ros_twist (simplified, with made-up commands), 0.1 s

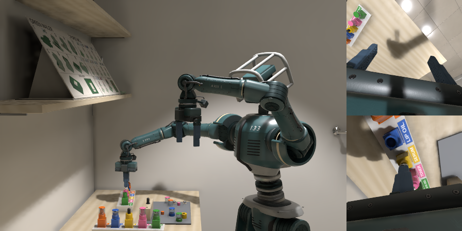R 427 -614 962, 0 0 -100, -80 61 0, 0. L 488 130 1289, 0 0 -100, 0 100 0, 110. Base. Camera 1217 1366 1485, -48 -88 -7, -88 48 0

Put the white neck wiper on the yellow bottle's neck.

right_twist: {linear: {x: -0.001, y: 0.001, z: 0.034}, angular: {x: 0.00, y: 0.00, z: 0.00}}
right_gripper: {position: 0.034}
left_twist: {linear: {x: 0.000, y: 0.000, z: 0.000}, angular: {x: 0.00, y: 0.00, z: 0.00}}
left_gripper: {position: 0.110}
cmd_vel: {linear: {x: 0.000, y: 0.000}, angular: {z: 0.00}}
